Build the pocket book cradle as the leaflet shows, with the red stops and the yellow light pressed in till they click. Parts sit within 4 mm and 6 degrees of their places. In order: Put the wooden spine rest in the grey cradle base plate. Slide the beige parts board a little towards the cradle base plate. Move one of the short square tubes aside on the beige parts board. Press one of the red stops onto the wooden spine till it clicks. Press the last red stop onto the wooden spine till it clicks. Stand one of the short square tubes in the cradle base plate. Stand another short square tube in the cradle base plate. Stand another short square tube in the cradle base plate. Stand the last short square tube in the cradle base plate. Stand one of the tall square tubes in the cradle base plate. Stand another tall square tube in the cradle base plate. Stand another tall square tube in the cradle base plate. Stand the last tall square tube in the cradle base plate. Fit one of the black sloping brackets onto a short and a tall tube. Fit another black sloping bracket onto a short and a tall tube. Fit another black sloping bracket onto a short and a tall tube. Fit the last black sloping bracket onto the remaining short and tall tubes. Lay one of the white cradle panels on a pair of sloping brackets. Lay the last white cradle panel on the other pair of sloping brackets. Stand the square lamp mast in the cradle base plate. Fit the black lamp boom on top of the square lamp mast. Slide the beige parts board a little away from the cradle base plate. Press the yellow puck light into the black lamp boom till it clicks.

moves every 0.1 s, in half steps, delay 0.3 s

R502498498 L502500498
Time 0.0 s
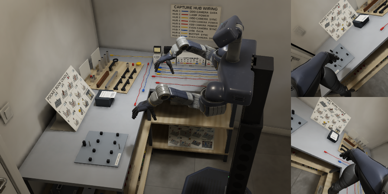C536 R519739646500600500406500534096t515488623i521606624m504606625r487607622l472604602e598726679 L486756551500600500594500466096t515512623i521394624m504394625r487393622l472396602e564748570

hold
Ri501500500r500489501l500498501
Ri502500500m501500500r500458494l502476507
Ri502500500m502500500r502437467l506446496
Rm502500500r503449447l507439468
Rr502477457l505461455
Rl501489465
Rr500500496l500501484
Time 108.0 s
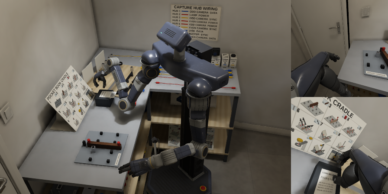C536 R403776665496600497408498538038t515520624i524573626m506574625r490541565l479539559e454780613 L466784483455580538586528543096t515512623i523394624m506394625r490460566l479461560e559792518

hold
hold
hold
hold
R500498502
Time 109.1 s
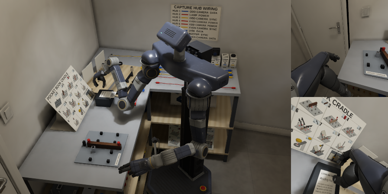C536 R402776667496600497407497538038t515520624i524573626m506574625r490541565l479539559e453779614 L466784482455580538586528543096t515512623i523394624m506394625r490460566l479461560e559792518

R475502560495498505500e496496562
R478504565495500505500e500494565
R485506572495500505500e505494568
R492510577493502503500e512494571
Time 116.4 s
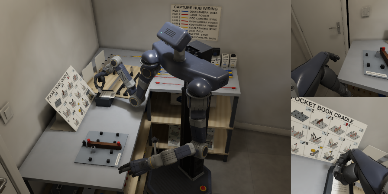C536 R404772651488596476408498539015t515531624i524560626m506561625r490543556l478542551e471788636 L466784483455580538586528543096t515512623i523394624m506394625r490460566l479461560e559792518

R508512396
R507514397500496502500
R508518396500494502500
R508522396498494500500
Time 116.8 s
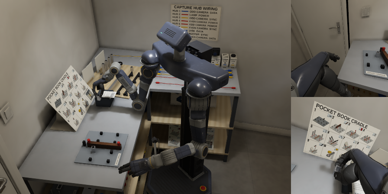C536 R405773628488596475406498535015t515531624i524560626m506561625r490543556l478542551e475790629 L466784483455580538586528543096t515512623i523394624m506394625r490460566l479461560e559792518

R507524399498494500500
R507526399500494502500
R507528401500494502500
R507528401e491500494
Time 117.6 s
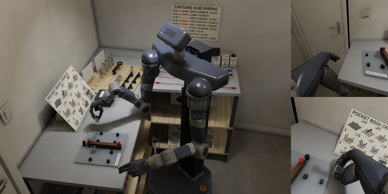C536 R407783583489596475404496528015t515531624i524560626m506561625r490543556l478542551e480792622 L466784482455580538586528543096t515512623i523394624m506394625r490460566l479461560e559792518

R504538448
R504544479498498500500
R504530497
hold
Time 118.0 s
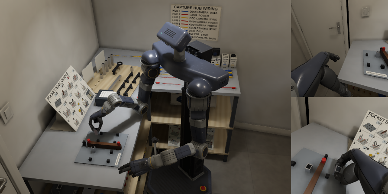C536 R408789562489596475403495525015t514531624i523560626m506561625r490543556l478542551e475791618 L466784482455580538586528543096t515512623i523394624m506394625r490460566l479461560e559792518

R500500502
hold
hold
hold
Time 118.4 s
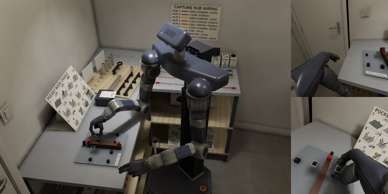C536 R408796559489596474403495524015t514531624i523560626m506561625r490543556l478542551e479792619 L466784483455580538586528543096t515512623i523394624m506394625r490460566l479461560e559792518

R501498504
R499498504
hold
hold
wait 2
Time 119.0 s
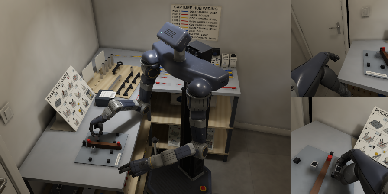C536 R408796559489596474403495524015t514531624i523560626m506561625r490543556l478542551e479792619 L466784482455580539586528543096t515512623i523394624m506394625r490460566l479461560e559792518

R502500500500500498500t501517494
hold
R502500500499498496500
R504500499
R504500499501500496500
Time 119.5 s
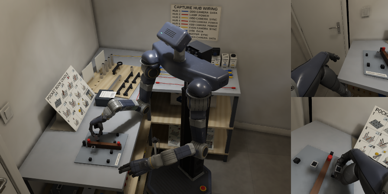C536 R408796559490596474403496524015t514531624i523560626m506561625r490543556l478542551e478792619 L466784482455580539586528543096t515512623i523394624m506394625r490460566l479461560e559792518

hold
hold
R500502502
R500506502
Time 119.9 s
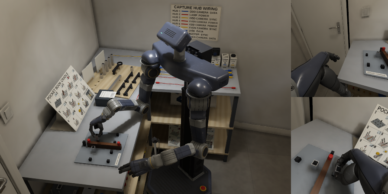C536 R408796559493596474403499523015t513531624i523560626m506562625r490543556l478542551e477791619 L466784482455580538586528543096t515512623i523394624m506394625r490460566l479461560e559792518

R502508502
R502508502
R502510502t503517495i499490497m500493497
R500510502
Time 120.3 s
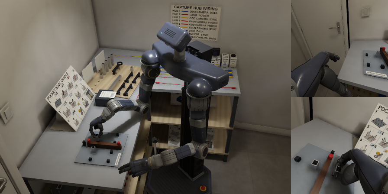C536 R408797559493596474403499523015t513531624i523560626m506562625r490543556l478542551e477792619 L466784482455580539586528543096t515512623i523394624m506394625r490460566l479461560e559792518

R500508502
R500508502
R502510502
R502510502
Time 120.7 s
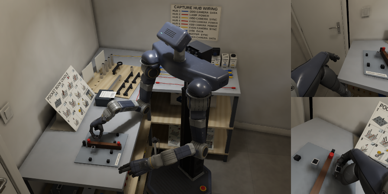C536 R408799559493596474403499523015t514531624i523560626m506562625r490543556l478542551e479792619 L466784482455580539586528543096t515512623i523394624m506394625r490460566l479461560e559792518

R502508502
R500508502
R500506502
hold
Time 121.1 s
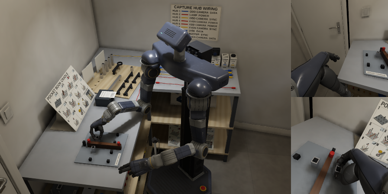C536 R409802559493596474403499523015t514531624i523560626m506561625r490543556l478542551e480792620 L466784482455580539586528543096t515512623i523394624m506394625r490460566l479461560e559792518

hold
Rt502513497i499493498m500495498
Rt501504499i500497499m500498499
Rt500499500i500501500m500501500
Rt500498500i500502500m500502500
Rt500497500i499504500m500503500
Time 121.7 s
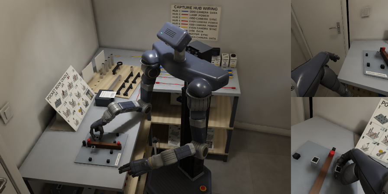C536 R408802559493596474403499523016t514530624i524560626m507562625r490543556l478542551e481792620 L466784482455580539586528543096t515512623i523394624m506394625r490460566l479461560e559792518

Rt500496500i500504500m500504500
Rt500494500i500508500m500506500r500499502l500499501
Rt500497500r500498506l501498505
Rt501499500r500499505l500499504
Rr500499503l500499503
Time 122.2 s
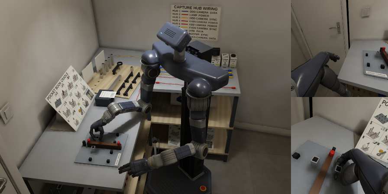C536 R408803559493596474403499524023t514527624i523564626m507565625r490543556l478542551e481792620 L466784482455580539586528543096t515512623i523394624m506394625r490460566l479461560e559792518

R502496500t501497500i500503499m500504500r500500502l500500502
R502476502i500503499r500500502
R502456502i500503500r500500502l501500502
R502446502r500500502
